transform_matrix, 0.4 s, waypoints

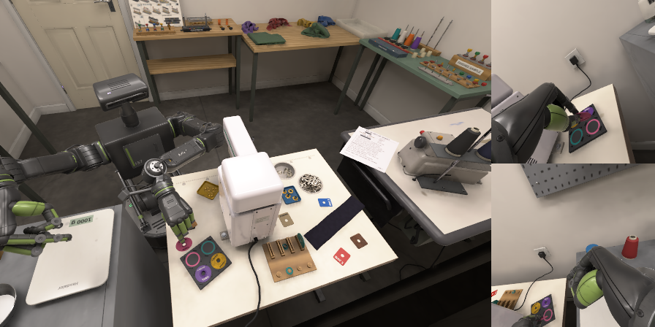R 601 -254 1082, 44 64 -63, 82 -58 -2, 0, tips 21 44 80, 17 48 125, 6 44 74, -10 40 66, -22 39 60. L 627 -56 864, 48 -3 -88, -88 -2 -48, 0, tips 15 -40 124, 17 -52 126, 7 -45 65, -10 -42 57, -22 -41 53. Base. Camera 957 -95 1515, -53 43 -73, 60 80 4
right matrix: 0.379 0.815 0.438 0.601 0.502 -0.579 0.643 -0.254 0.778 -0.024 -0.628 1.082; gripper: 0.000; thumb: 0.021 0.044 0.080; index: 0.017 0.048 0.125; middle: 0.006 0.044 0.074; ring: -0.010 0.040 0.066; little: -0.022 0.039 0.060
left matrix: 0.003 -0.879 0.477 0.627 -0.999 -0.019 -0.028 -0.056 0.034 -0.477 -0.879 0.864; gripper: 0.000; thumb: 0.015 -0.040 0.124; index: 0.017 -0.052 0.126; middle: 0.007 -0.045 0.065; ring: -0.010 -0.042 0.057; little: -0.022 -0.041 0.053
base: 0.000 0.000 0.000

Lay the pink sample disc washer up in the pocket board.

right matrix: 0.379 0.815 0.437 0.601 0.501 -0.578 0.644 -0.255 0.778 -0.025 -0.628 1.082; middle: 0.006 0.043 0.075
left matrix: 0.062 -0.926 0.372 0.663 -0.998 -0.057 0.025 -0.052 -0.002 -0.373 -0.928 0.841; thumb: 0.017 -0.047 0.122; index: 0.018 -0.045 0.123; ring: -0.011 -0.042 0.058; little: -0.021 -0.040 0.053
